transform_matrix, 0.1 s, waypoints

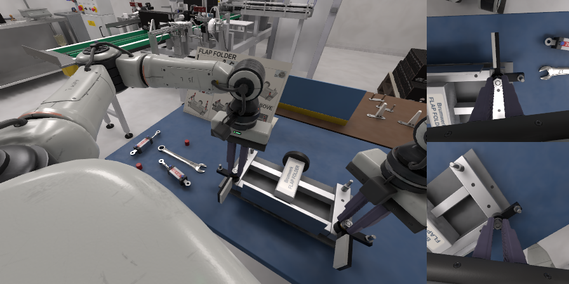R 462 -20 89, 0 0 -100, -47 -88 0, 16. L 389 251 90, 0 0 -100, -37 93 0, 16. Base. Camera 126 61 483, 50 54 -67, 73 -68 0
right matrix: 0.883 -0.469 0.001 0.462 -0.469 -0.883 0.001 -0.020 0.000 -0.001 -1.000 0.089; gripper: 0.016
left matrix: -0.930 -0.366 0.003 0.389 -0.366 0.931 -0.001 0.251 -0.002 -0.002 -1.000 0.090; gripper: 0.016
base: 0.000 0.000 0.000

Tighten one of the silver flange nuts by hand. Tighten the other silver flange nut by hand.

right matrix: 0.751 -0.660 0.000 0.461 -0.660 -0.751 0.000 -0.020 0.000 0.000 -1.000 0.089; gripper: 0.000
left matrix: -0.991 -0.132 0.003 0.389 -0.132 0.991 -0.001 0.251 -0.003 -0.001 -1.000 0.090; gripper: 0.000
base: 0.001 0.000 0.000
